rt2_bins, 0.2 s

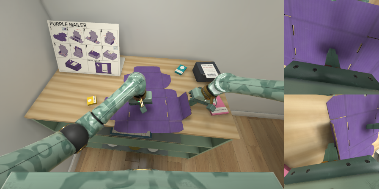R 449 -235 833, 1 47 -88, -1 88 47, 0. L 444 -4 815, 0 -14 -99, 0 99 -14, 0. Base. Head 0 55. Camera 126 0 1398, 57 0 -82, 0 -100 0

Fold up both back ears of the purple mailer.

0 128 128 122 128 128 128 255 128 128 128 128 128 128 255 128 128 128 128 128
